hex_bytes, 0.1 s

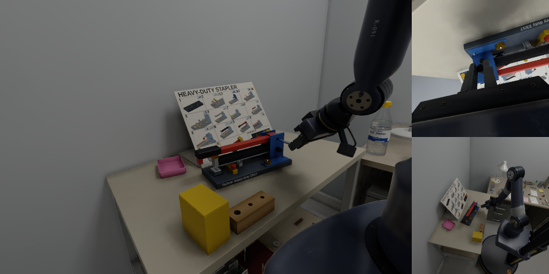R 253 223 535, -29 71 64, -91 0 -41, 14. Camera 318, -2 31 95, 100 8 0

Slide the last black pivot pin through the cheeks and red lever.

7EB8038118037F47FEFFF
